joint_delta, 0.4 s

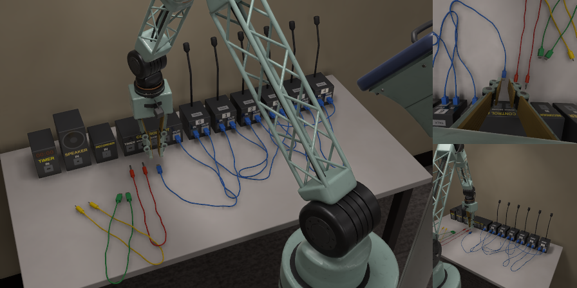R joints 68 37 114 0 29 27, 289 -646 81, 0 0 -100, 100 -9 0, 21. Torso joints 52. Base. Camera 625 729 1317, -28 -70 -65, -93 37 0

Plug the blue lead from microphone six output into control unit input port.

R497503525501472497500 B500500500
